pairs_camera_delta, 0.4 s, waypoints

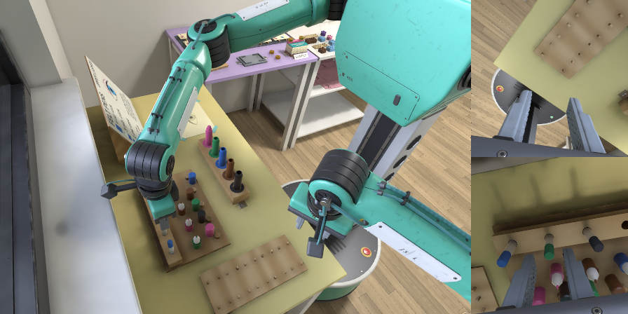R -180 151 707, -8 69 72, -46 -67 58, 30. L 160 152 608, 2 57 82, -84 -43 32, 40. Base. Camera 733, 8 -69 -72

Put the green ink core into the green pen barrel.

R: position x=-1 y=+9 z=+9 rotation rx=+0.3 ry=-0.3 rz=+0.1 grip=-1 | L: position x=+0 y=+0 z=+0 rotation rx=+0.1 ry=-0.2 rz=-0.4 | base forward=-1 left=+0 turn_left=+0.0
